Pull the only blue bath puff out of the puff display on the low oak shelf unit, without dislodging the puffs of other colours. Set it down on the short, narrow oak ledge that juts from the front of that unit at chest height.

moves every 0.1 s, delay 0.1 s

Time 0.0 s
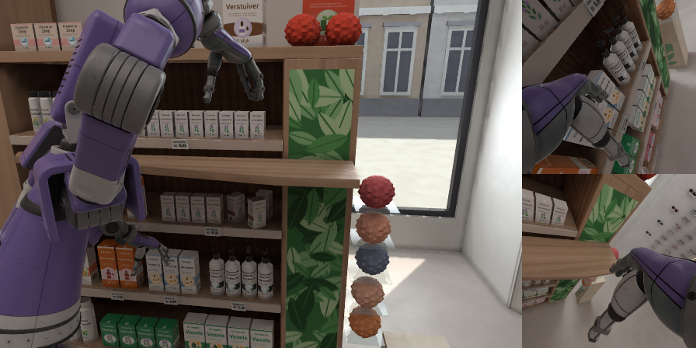C517 R483515445500600500580500560096t515488623i521606624m504606625r487607622e454508368 L402666519500600500420500440096t515512623i521394624m504394625r487393622e313626478

hold
Rt500499499i500502499
Rt500492497i500509496m500505498r500503499
Rt499485492i500518490m500514492r500509495
Rt501480487i500521486m500516489r500516490
Rt501484488i500516488m500515488r500517488
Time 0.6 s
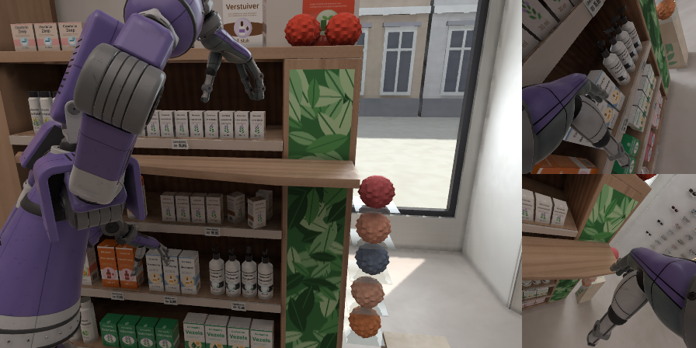C517 R483515445500600500580500560096t515481620i521612622m504612623r487610620e454508368 L402666519500600500420500440096t515512623i521394624m504394625r487393622e313626478

Rt500490491i500510490m500509492r500511491
Rt499494494i500505494m500508493r500507494
Rm500505496r500506495
Rt500501500i500499501m500501500r500502498
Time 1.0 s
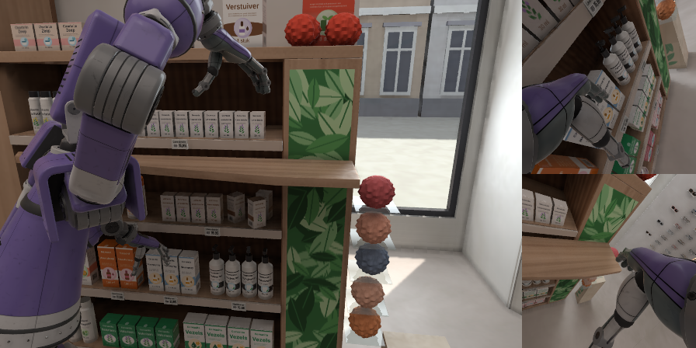C517 R483515445500600500580500560096t515464608i521629608m504627610r487627608e454508368 L402666519500600500420500440096t515512623i521394624m504394625r487393622e313626478

R510510496505501501500t500505505i500495504m500496504r500496504 L500501499
R524527490512504502500i500495505r500495504 L499503497500501499500
R535540485516505503500t500504504i500495504m500495504r500496504 L499505495
R537542485518505503500t500501500i500498501m500499500r500498501 L499505495499501499500
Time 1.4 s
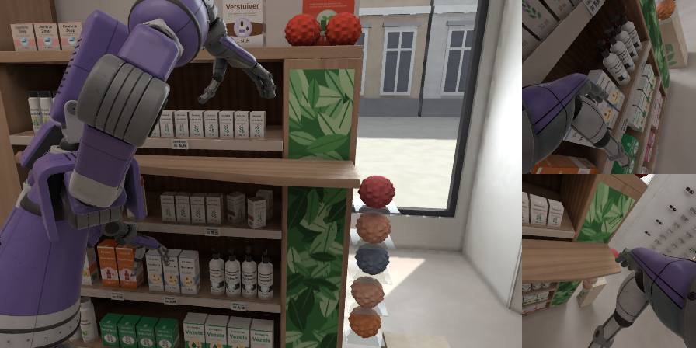C517 R487520444499600508581496558096t515468611i521626611m504626612r487626609e457515363 L402667519501600500420500440096t515512623i521394624m504394625r487393622e312626477

R536543489518505503500t500506503i500495502m500497501 L498505496499501499500
R534542492518505503500t500501501i500499501m500499500 L498504497500501499500
R535545494518506502500t500503501i500497502m500498501 L498505496500502499500
R536545495518506502500t500506503i500495503m500497502 L498505495
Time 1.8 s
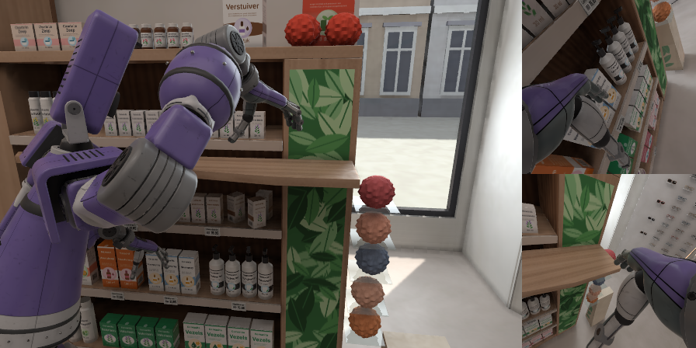C517 R502538440496594534586486550096t515472613i521621613m504623613r487624610e465541353 L401669517502600499419501441096t515512623i521394624m504394625r487393622e311624476

R536545498518506502500t500498499i500501500m500501500 L498505496499501499500
R535545501518506502500t500501501i500501500m500501500 L499505496499501499500
R534546504518506502500t500496498i500504498e494559502 L498505496499501499500
R534545506517506502500e491549504 L498505496500501499500
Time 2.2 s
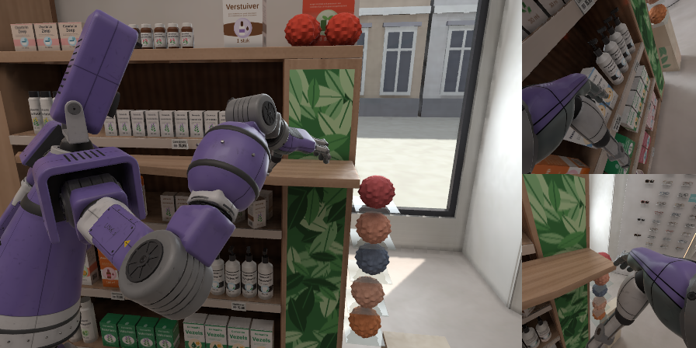C517 R517556440497582558590477537096t515473614i521621615m504623614r487624610e468571352 L400671515503600498418502443096t515512623i521394624m504394625r487393622e309622476

R534545508517507503500e491540505 L498505496500501499500
R533543513517507503500i500501499e493535508 L499505496499502499500
R534544516517507503500 L498505496499502499500
R534541519517508502500 L499504496
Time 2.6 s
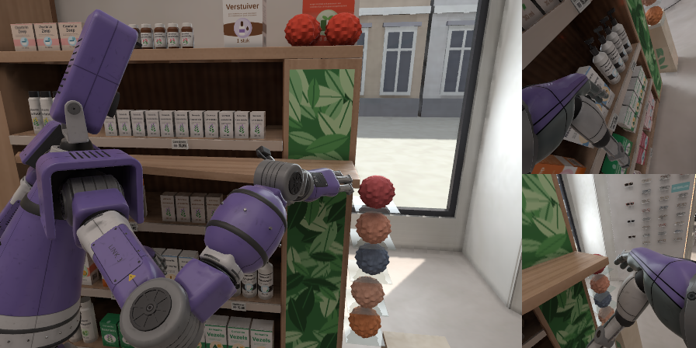C517 R532575444500565576594474523096t515471613i521623613m504623614r487624610e465588354 L400673514504600498417502444096t515512623i521394624m504394625r487393622e307621475

R534540522517508503500 L498505496500501499500
R533537524517508503500e505538532 L499505496500501498500
R533536528516509504500e506542542 L498505496499501498500
R533534531515509505500e506540549 L498505496499501499500
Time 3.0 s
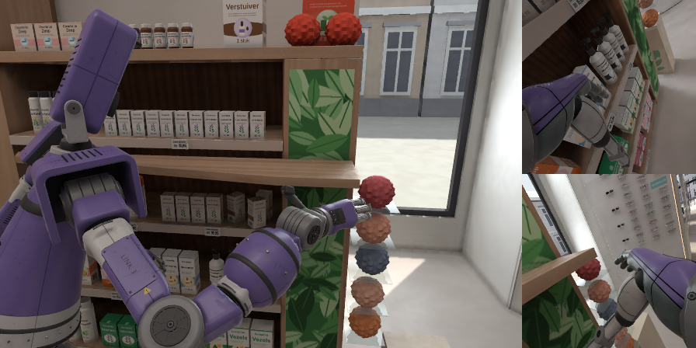C517 R546591454506544590596474506096t515471613i521623613m504623614r487624610e466602363 L399675512506600497416504446096t515512623i521394624m504394625r487393622e306619475

R533530533515509505500 L498505497
R534529535514510506500 L499505496500501499500
R534525537513510506500 L499505496499502499500
R534523539513510507500 L498505496499502499500
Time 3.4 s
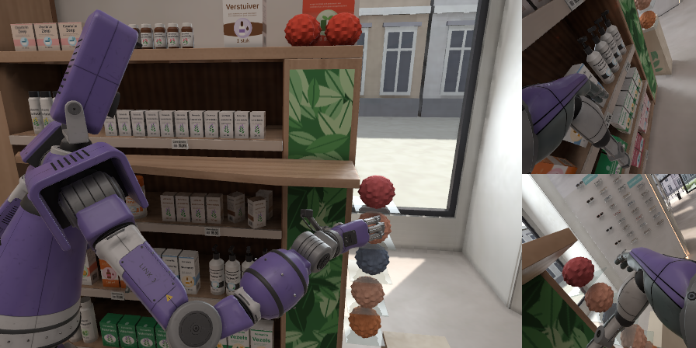C517 R560603468515525596598482490096t515471613i521623613m504623614r487624610e469616384 L399677510508600496415505447096t515512623i521394624m504394625r487393622e305618474

R525516530510508506500 L498504497
R512508514
hold
R501500498500501500500
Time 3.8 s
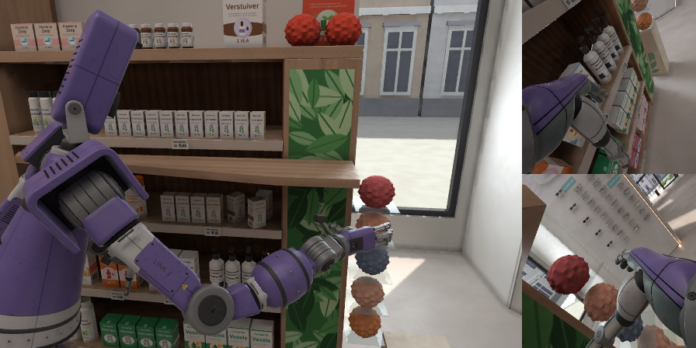C517 R569610480522513597597492479096t515471613i521623613m504623614r487624610e471619403 L398679509508600495414505448096t515512623i521394624m504394625r487393622e304617474

hold
R501500500
hold
hold
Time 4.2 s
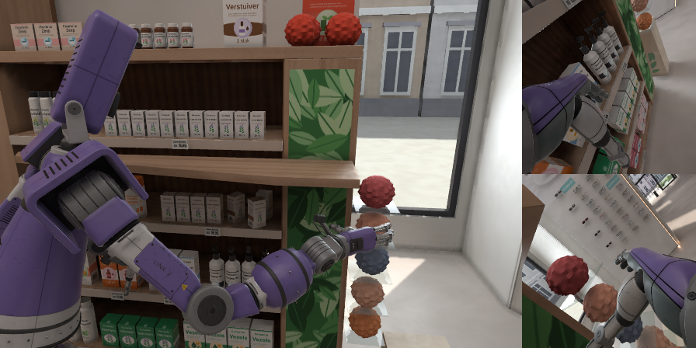C517 R570610480523513596597492478096t515471613i521623613m504623614r487624610e471619403 L398679509508600495414505448096t515512623i521394624m504394625r487393622e304617474

R501499499
R501499499
hold
hold
R500502500 L500501500
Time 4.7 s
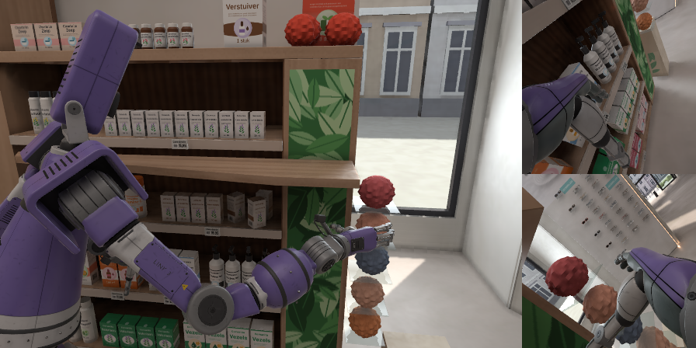C517 R570609480523513596597492478096t515471613i521623613m504623614r487624610e471619403 L398679509508600495414505448096t515512623i521394624m504394625r487393622e304618474

R500508500e501505498 L499505499e500503499
R500517500499500501500e502513496 L498512498e500508499
R500524500e503522495 L498520498499500501500e500514499
R500525500e503525494 L499524500e502518499
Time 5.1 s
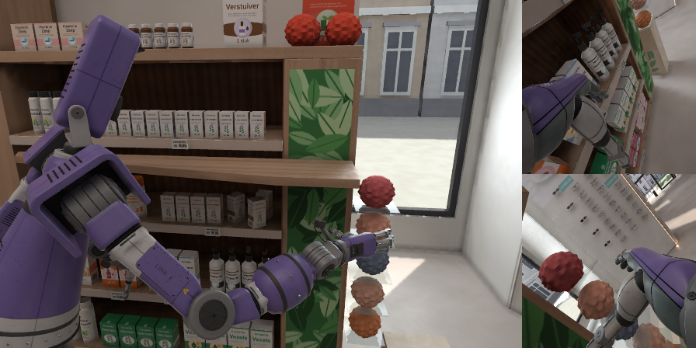C517 R570614480523514596597492478096t515471613i521623613m504623614r487624610e472622402 L397681508508600495414504448096t515512623i521394624m504394625r487393622e304619474

R500505503499500501500e499499501 L502500503500500500500
R499525502e496504502
hold
R501499500
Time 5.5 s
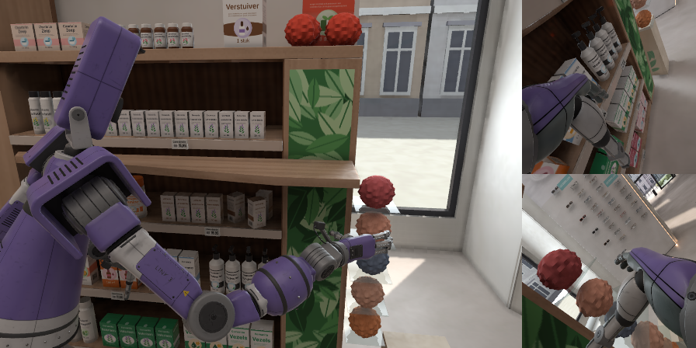C517 R570615480523514596597493478096t515471613i521623613m504623614r487624610e472623402 L398682508508600495414504448096t515512623i521394624m504394625r487393622e304620474

hold
R500498501 L500499501
R500491501500500499500e504488493 L501493501500500499500e500496499
R501483501501500499500e506475489 L502487502e500491498
R501482499e505470490 L501485501e501489498
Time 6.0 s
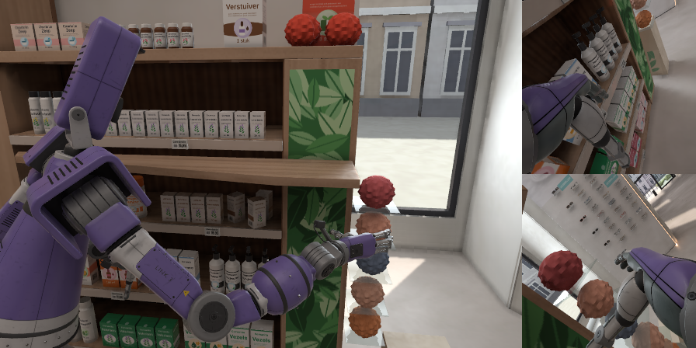C517 R570614480523515596597493478096t515471613i521623613m504623614r487624610e472621401 L398682508508600495414505448096t515512623i521394624m504394625r487393622e304619474

R500495499500500501500e503478493 L498492499500500501500e500491498
R499505500e501490495 L497499498
R500505500499500501500
R500501500
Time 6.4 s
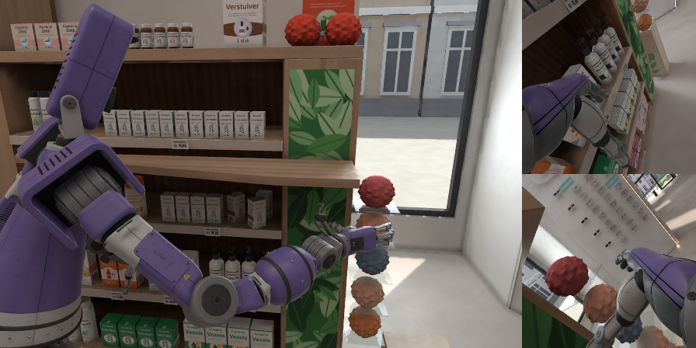C517 R570610480523514596597492478096t515471613i521623613m504623614r487624610e474612398 L398677509508600495414505448096t515512623i521394624m504394625r487393622e304616473

hold
hold
L491510504498502499500
L480521507495504497500
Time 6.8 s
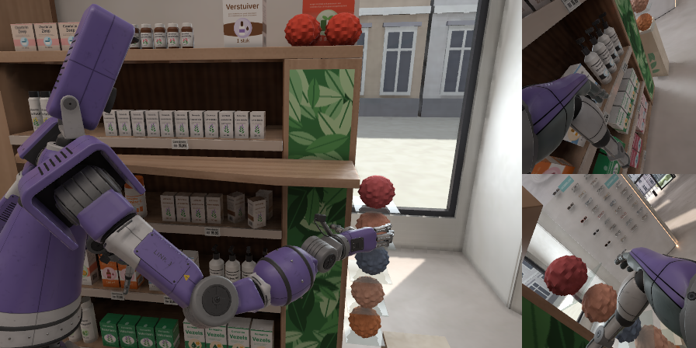C517 R570610480523514596597493478096t515471613i521623613m504623614r487624610e474612398 L398677508508600495414505448096t515512623i521394624m504394625r487393622e304616473

L469525508495504495500
L461523505496503494500
L456518501497502494500
L454514497498502494500
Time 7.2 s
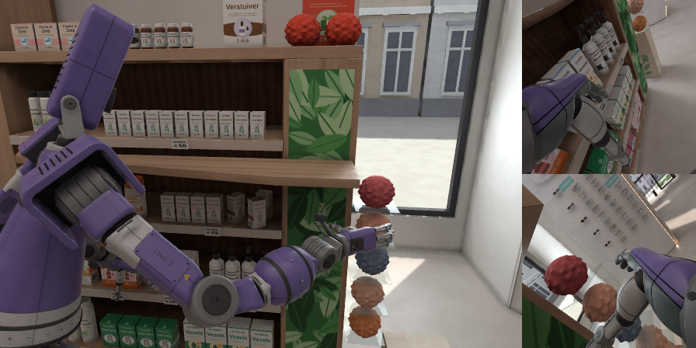C517 R570610480523514596597493478096t515471613i521623613m504623614r487624610e474612398 L386686511514598489412507453096t515512623i521394624m504394625r487393622e295607485

L453511494499502494500
L452508492500501494500
L453505491500500494500
L453503490501500494500
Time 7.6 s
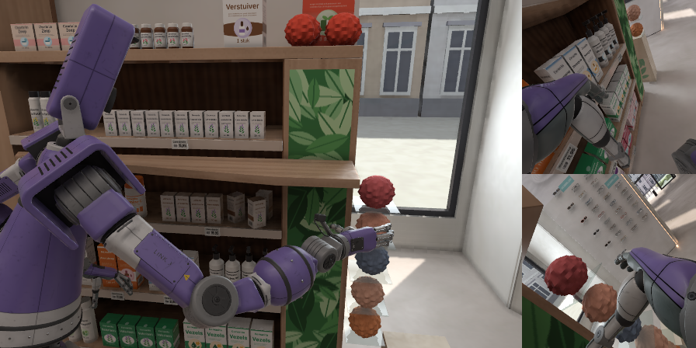C517 R570610480523514596597493478096t515471613i521623613m504623614r487624610e474612398 L367691509522597487412514455096t515512623i521394624m504394625r487393622e287593494

L453501489501499494500
L456500488502499495500
L473499492
L489500496500500499500
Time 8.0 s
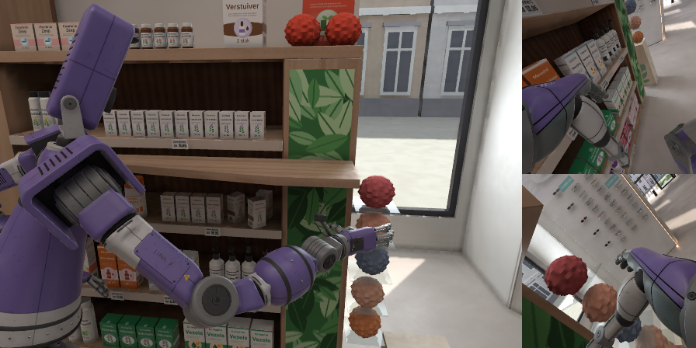C517 R570610480523514596597493478096t515471613i521623613m504623614r487624610e474612398 L348691504531595489414522454096t515512623i521394624m504394625r487393622e284584495

hold
L501500501500500500500
R500501500 L501500500
R500508500e500506500 L499504499e501503499
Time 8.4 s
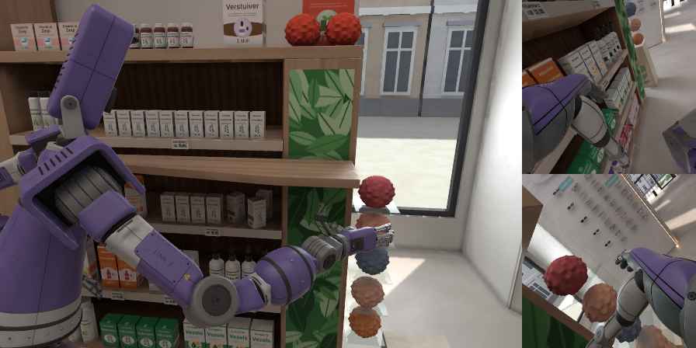C517 R570610480523514596597493478096t515471613i521623613m504623614r487624610e474612398 L345691503532594489414523454096t515512623i521394624m504394625r487393622e284584495

R500517500499500501500e500515499 L498511498499500501500e503508499
R499524500e500525499 L498518498e504515500
R500525499e501528499 L499523499e505520500
R500526500e501528499 L500525500e506524500
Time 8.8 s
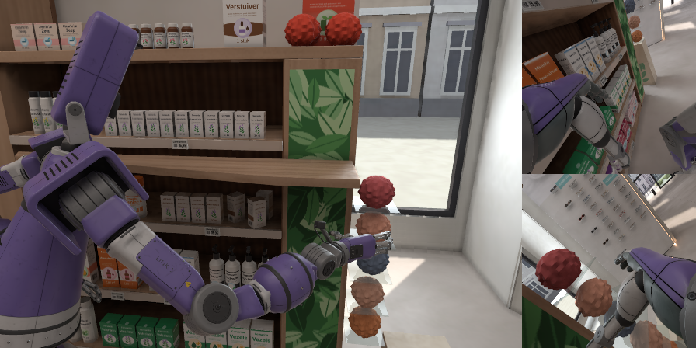C517 R570617480523516596597493478096t515471613i521623613m504623614r487624610e474618397 L344696503530594488414522454096t515512623i521394624m504394625r487393622e285587495

R500523500e501527499 L500524500e505522501
R500519500e501526499 L501520501e504519501
R500519500e501525500 L501521501e504520500
R500518500e501524500 L501520501e503520500
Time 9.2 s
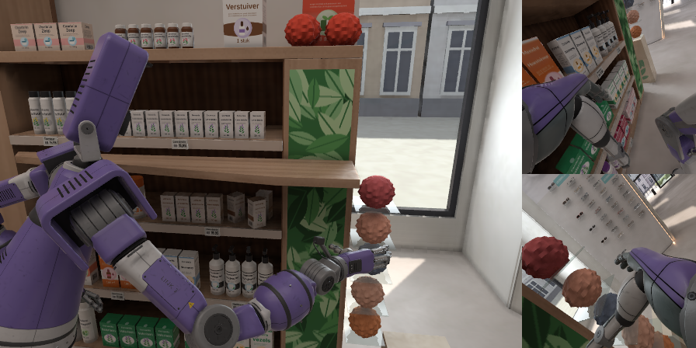C517 R570627480523516596597493478096t515471613i521623613m504623614r487624610e474629397 L344706503531594488414522454096t515512623i521394624m504394625r487393622e287597495

R500517500e501524500 L500520500e503519500
R501517500e501523500 L501520501e503520500
R500519500e501523499 L501521501e503521500
R500518500e501522499 L501520501e503521500
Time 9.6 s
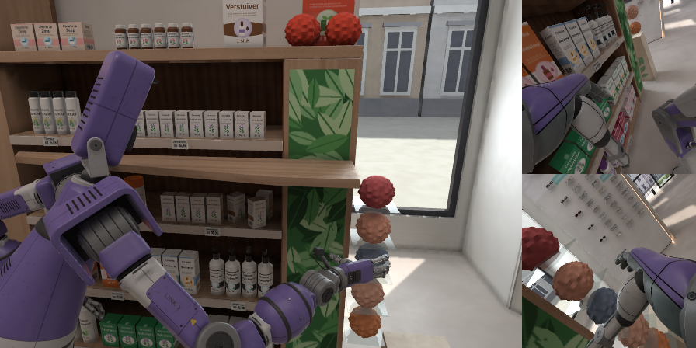C517 R570635480523516596597493478096t515471613i521623613m504623614r487624610e474639397 L344715503531594488414522454096t515512623i521394624m504394625r487393622e288605495

R500518500e501521499 L501520500501500499500e503521499
R500515500501500499500e501521500 L501518501e502519499
R500509500e502519500 L501513501e501514499
hold
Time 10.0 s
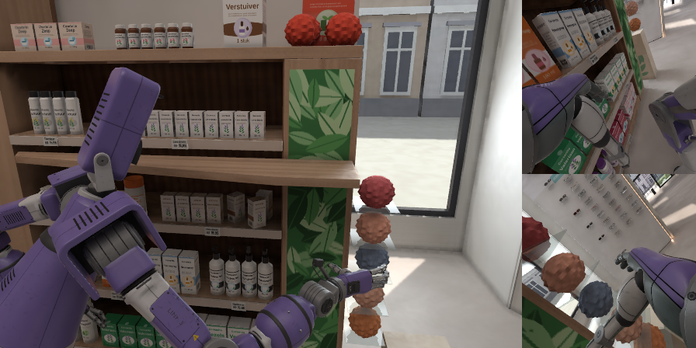C517 R570643480523515596597493478096t515471613i521623613m504623614r487624610e475649396 L344723503532594489414523454096t515512623i521394624m504394625r487393622e289614495

L501501500
hold
R500502500 L500501500
hold
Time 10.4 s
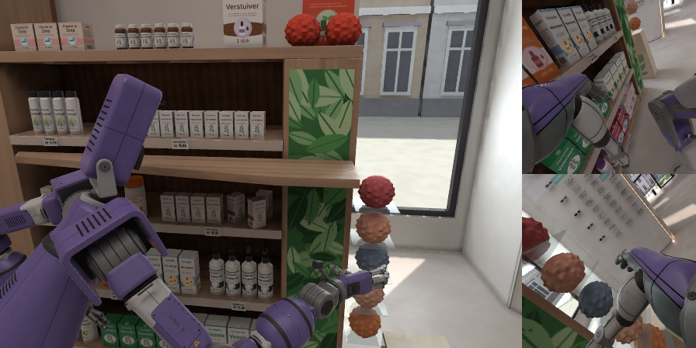C517 R570643480523514596597493478096t515471613i521623613m504623614r487624610e475651396 L345724503532594489414523454096t515512623i521394624m504394625r487393622e289615495

R504503501499501501500
R518510504496503504500
R531516509493505507500
R534515519493506507500
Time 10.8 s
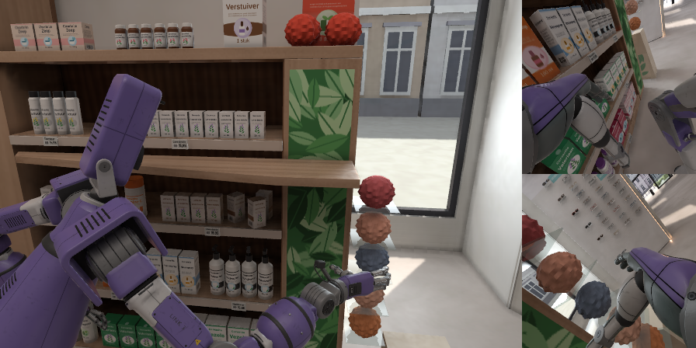C517 R573645481524517595597494476096t515471613i521623613m504623614r487624610e477650399 L345724503532594489414523454096t515512623i521394624m504394625r487393622e289615495

R529511529495505505500
R521506534497503503500
R516503534
R512502532
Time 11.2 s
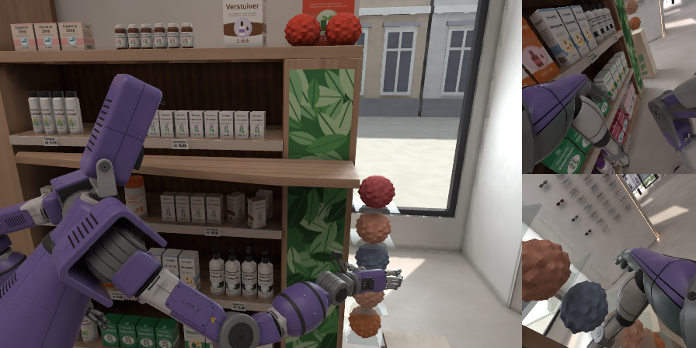C517 R585649491528526592596500471096t515471613i521623613m504623614r487624610e484644415 L345724503531594489414523454096t515512623i521394624m504394625r487393622e289615495

R510501529t500502501i500497502m500497502r500497502
R508500525t500506504i500491506m500492506r500492506
R506500521t500510506i500488508m500489508r500489508
R504501511i500489508m500489508r500489508
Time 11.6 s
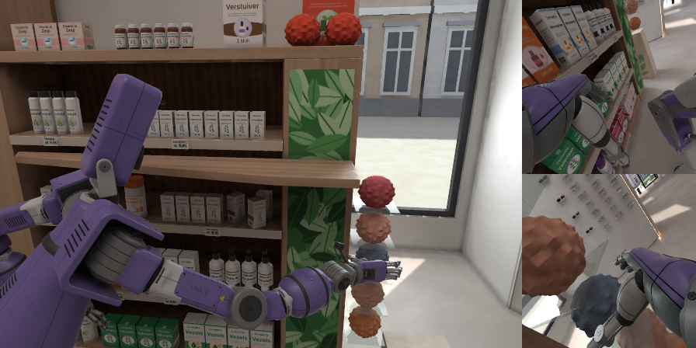C517 R590650503529526592596500470096t515473614i521620615m504620616r487621612e488637429 L345724503531594489414523454096t515512623i521394624m504394625r487393622e289615495

R502500504t500506504i500489507m500488506r500488506
Rt500504503i500487505m500488504r500487503
Rt500505503i500486503m500488502r500488502
Rt500507503m500489500r500489500
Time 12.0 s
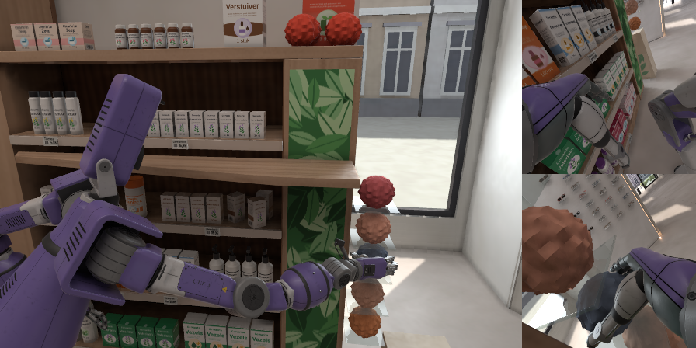C517 R590650506529526592595500470096t515481620i521607624m504607624r487608621e489634432 L345724503531594489414523454096t515512623i521394624m504394625r487393622e289615495

Rt500511504i500490500m500489500r500488500
Rt500512503i500496500m500495500r500495500
Ri500496500m500495500r500495500
Rt500509501i500496500m500495500
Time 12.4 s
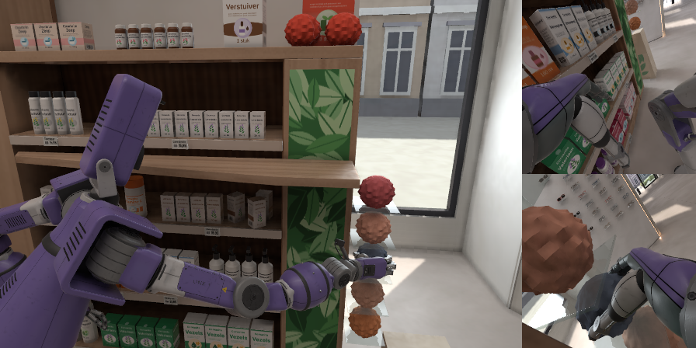C517 R591650506529526592595500470087t515491624i521592626m504593625r488591621e489634432 L345724503531594489414523454096t515512623i521394624m504394625r487393622e289615495

Rt500511500
R499501500t500505501i500498500m500499500r500497500
Rt500509501i500495500m500497499r500495500
Rt500512501i500492500m500495499r500495500
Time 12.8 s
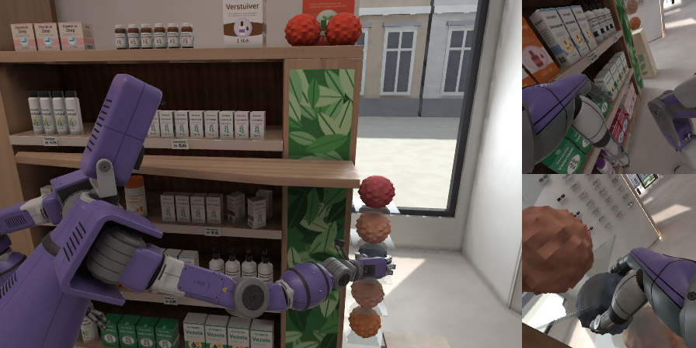C517 R590650506529526592595500470077t516498624i521591625m504591626r488590621e489634432 L345724503531594489414523454096t515512623i521394624m504394625r487393622e289615495

R500501501m500495500
Rt500511500i500494500m500496500r500497500
Rt499510500i500494500m500495500r500496500
Ri500494500r500495500
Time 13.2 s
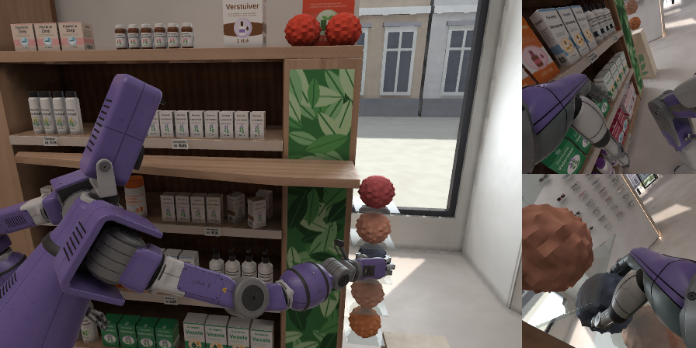C517 R590650507529526592595500470067t516504625i521586625m504588625r488586621e489634432 L345724503531594489414523454096t515512623i521394624m504394625r487393622e289615495

Rm500495500r500495500
R500500499t500505500i500496500r500495500
R500497494t500503500i500498500m500497500
R499494486499500500500t500502500
R498493478t499502500i500499500m500499500r500497500
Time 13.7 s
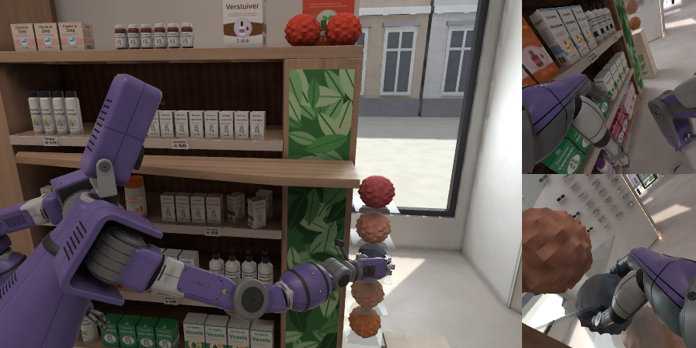C517 R590650506529526592595500470064t516505625i521583625m504585625r487582622e489635431 L345724503531594489414523454096t515512623i521394624m504394625r487393622e289615495

R497495473t499502500
R496497467t499502500
R496497460i500499500
R496497457t500503500
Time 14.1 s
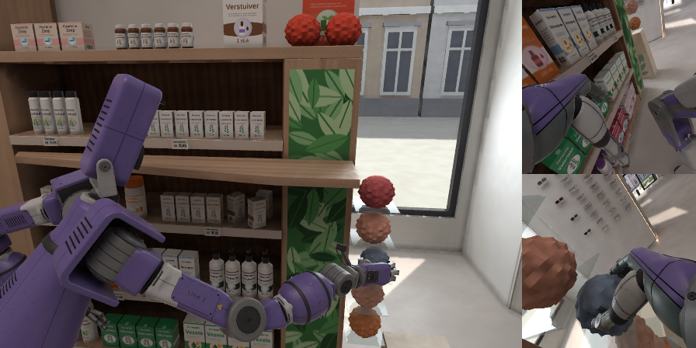C517 R589648493529527592595500470068t515501624i521584625m504585625r487580622e487640420 L345724503532594489414523454096t515512623i521394624m504394625r487393622e289615495

R496498454t500503500
R496498454
R497498454e494496459
R498498469
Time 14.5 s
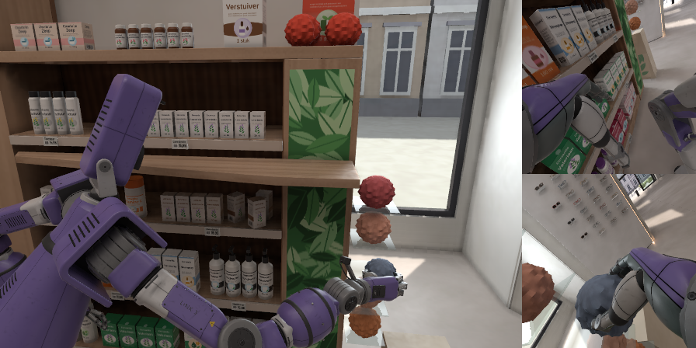C517 R588647473529527592595500470068t515501624i521584625m504585625r487580622e485641402 L345724503532594489414523454096t515512623i521394624m504394625r487393622e289615495

Rt500503500
R500501499
hold
R500499500
R503482498501500500500
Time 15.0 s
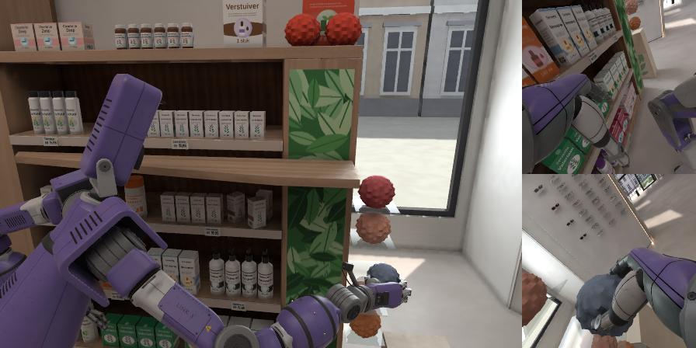C517 R587646468529527592595500470069t515501624i521584625m504585625r487580622e484640395 L345724503531594489414523454096t515512623i521394624m504394625r487393622e289615495

R507461495502501500500
R508447493502501499500
R508446494502501499500
R507445495502501499500
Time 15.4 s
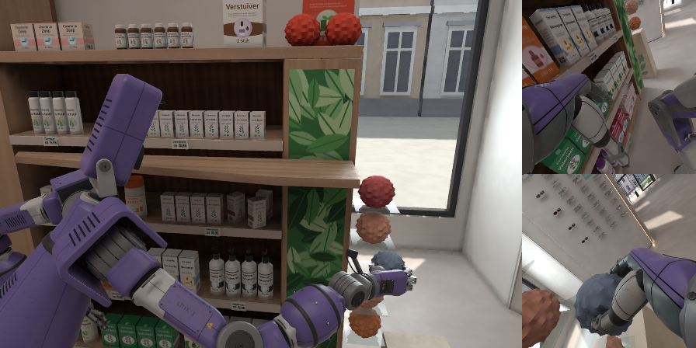C517 R589633466530525592595500469068t515501624i521584625m504585625r487580622e487636395 L345724503532594489414523454096t515512623i521394624m504394625r487393622e289615495

R507445495502501499500
R506446496502501499500
R505445496503501499500e511480506
R503446497503500499500e511480508
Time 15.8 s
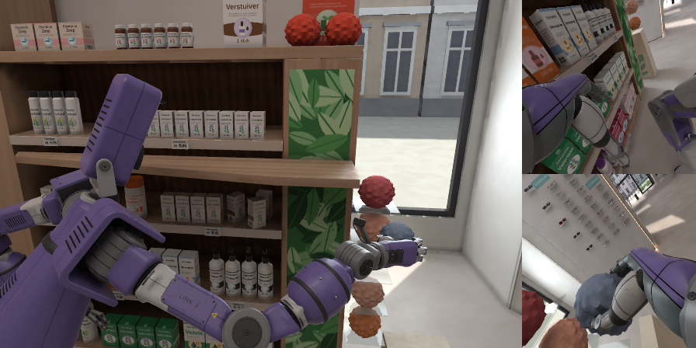C517 R592610464531522592595500468068t515501624i521584625m504585625r487580622e492627395 L345724503531594489414523454096t515512623i521394624m504394625r487393622e289615495

R502445498502499499500e511477509
R500445499502499499500
R498446500502499499500
R495445502502498499500
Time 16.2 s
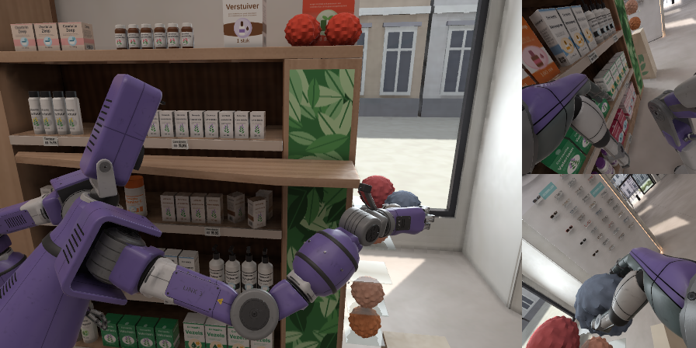C517 R593587463531518593595500469068t515501624i521584625m504585625r487580622e496618399 L345724503531594489414523454096t515512623i521394624m504394625r487393622e289615495

R492447504502497499500
R486448507502496499500
R480453511501494500500
R472458516501492500500
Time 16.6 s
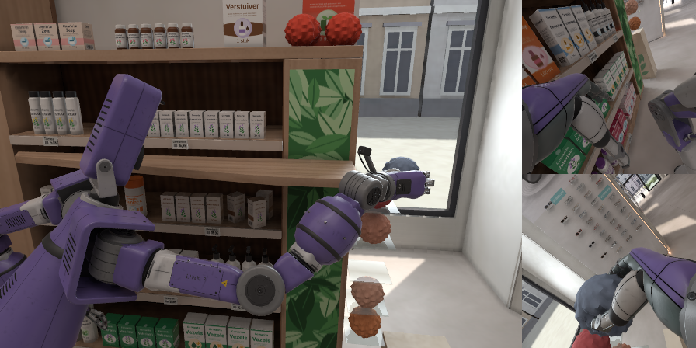C517 R590564465527515595596499472068t515501624i521584625m504585625r487580622e500606403 L345724503531594489414523454096t515512623i521394624m504394625r487393622e289615495

R466467521500490499500e502489508
R460478525500488499500e501498507
R457489527499487500500e500503504
R456498527498488500500e500506501
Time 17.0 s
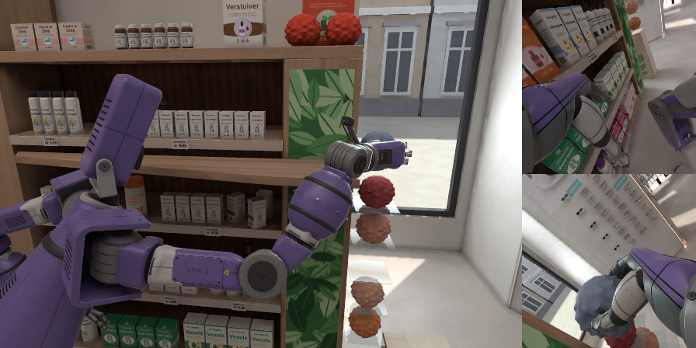C517 R575550473514515598599499486068t515501624i521584625m504585625r487580622e501601406 L345724503531594489414523454096t515512623i521394624m504394625r487393622e289615495

R455504528498487500500e500509502
R455508528497486501500
R457508527497487501500
R461506524497488500500
